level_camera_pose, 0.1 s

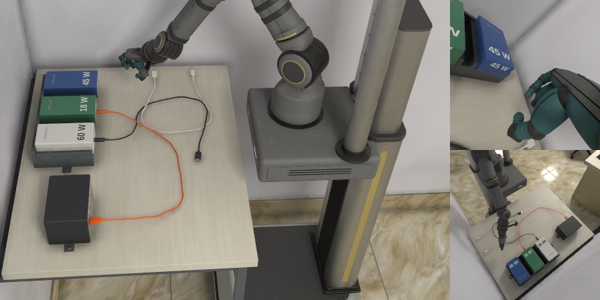R -213 1176 1498, -13 98 15, -76 -19 62, 18, tips 14 18 90, 14 61 92, 5 36 62. Base. Camera 1281, 3 70 71, 100 -5 0
R447794625487598515424481562018t500500500i500500500m500500500 B500500500

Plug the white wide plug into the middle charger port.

R451796636493598521409485539018t500499500i501500500
